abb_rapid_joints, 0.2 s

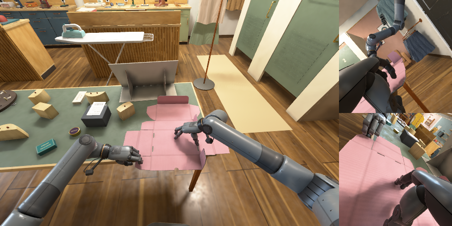R joints 30 43 -47 104 66 -55 -22, 530 -68 16, -1 3 -100, 36 93 3, 96, tips 17 -13 122, 29 106 123, 6 106 124, -13 40 66. L joints -8 39 -7 107 105 -75 -82, 397 174 3, 4 -53 -85, -6 85 -53, 25, tips 18 -17 107, 26 -74 108, 6 -44 75, -13 -40 66. Torso joints 670. Base. Head 3 46. Camera 128 4 627, 70 3 -71, 5 -100 0
T_ROB_R: MoveAbsJ [30.2,43.3,-46.9,103.5,65.8,-55.0,-22.0], vmax, fine, tool0;
T_ROB_R: g_MoveTo 96.0;
T_ROB_R: Set_thumb [16.8,-13.5,121.7];
T_ROB_R: Set_index [29.1,106.0,123.5];
T_ROB_R: Set_middle [5.6,106.2,123.7];
T_ROB_R: Set_ring [-13.1,40.2,66.4];
T_ROB_L: MoveAbsJ [-8.0,39.0,-6.7,106.7,104.8,-74.6,-82.3], vmax, fine, tool0;
T_ROB_L: g_MoveTo 25.0;
T_ROB_L: Set_thumb [17.6,-17.5,107.4];
T_ROB_L: Set_index [26.5,-74.1,108.5];
T_ROB_L: Set_middle [5.6,-43.9,75.1];
T_ROB_L: Set_ring [-13.1,-40.0,66.2];
Set_torso [669.9];
Set_base [0.0,0.0,0.0];
Set_head [2.8,45.7];

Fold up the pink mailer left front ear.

T_ROB_R: MoveAbsJ [31.2,42.5,-47.9,101.8,65.7,-56.3,-21.6], vmax, fine, tool0;
T_ROB_R: Set_thumb [16.7,-13.0,122.1];
T_ROB_R: Set_index [28.7,106.0,123.5];
T_ROB_R: Set_middle [5.6,106.9,125.0];
T_ROB_R: Set_ring [-13.2,40.2,66.5];
T_ROB_L: MoveAbsJ [-7.1,37.8,-8.5,105.8,103.3,-73.5,-82.5], vmax, fine, tool0;
T_ROB_L: g_MoveTo 25.1;
T_ROB_L: Set_thumb [17.5,-17.6,107.2];
T_ROB_L: Set_index [26.6,-74.7,108.6];
T_ROB_L: Set_middle [5.6,-43.9,75.6];
T_ROB_L: Set_ring [-13.1,-40.0,67.2];
